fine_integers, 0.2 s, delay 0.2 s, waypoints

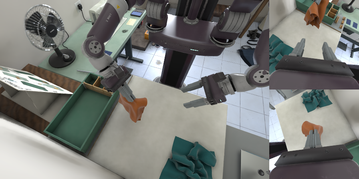R 593 -117 205, 16 61 -78, 97 -25 0, 3. L 503 84 194, 28 -73 -62, -94 -35 0, 60. Base. Camera 814 15 657, -49 -25 -84, -39 92 -4
59327,-11656,20514,-20776,-16133,-7358,283,50325,8385,19406,20222,-13979,9730,6043,0,0,0

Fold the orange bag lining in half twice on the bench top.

55938,-7436,18252,-18120,-18579,-6193,219,50346,8343,19423,20187,-14041,9656,6043,-35,-2,-7
